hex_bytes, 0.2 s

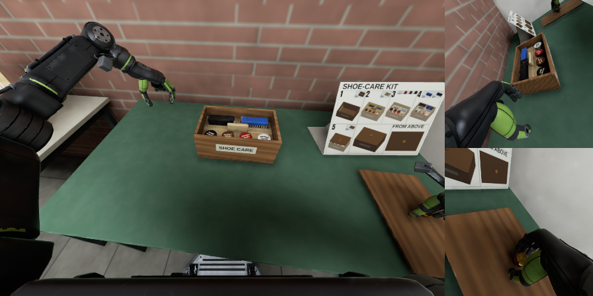R 635 491 162, 2 100 -1, 95 -2 32, 44, tips 15 18 124, 21 76 125, 4 79 125, -12 78 122, -28 79 109. L -234 306 503, 0 100 0, -94 0 -33, 60, tips 15 -9 124, 23 -84 125, 7 -84 125, -10 -40 66, -21 -39 60. Base. Head 0 49. Camera 528, 0 75 66, 100 0 0

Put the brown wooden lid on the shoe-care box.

7F78038088008008009CC8008008008007F37FC7FF7E48008007DA8008007E6800800800800800800800609800800800800800800800800800800800800800800800800800800800800
